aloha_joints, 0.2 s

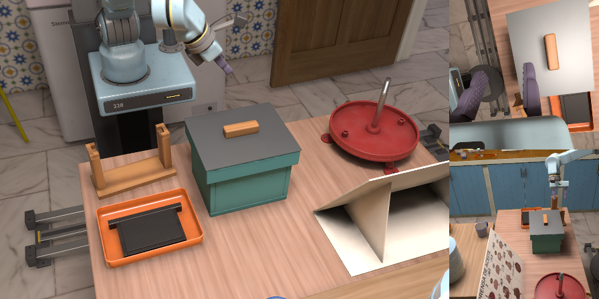R joints -5 26 3 82 12 85 60, 590 173 328, 1 59 -81, 100 0 1, 50. Torso joints 483. Base. Camera 1419 -116 878, -70 25 -67, 31 95 2
[-0.080, 0.451, 0.049, 1.423, 0.214, 1.476, 1.055, 0.69, 0.483, 0.000, 0.000, 0.000]

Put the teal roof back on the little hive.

done
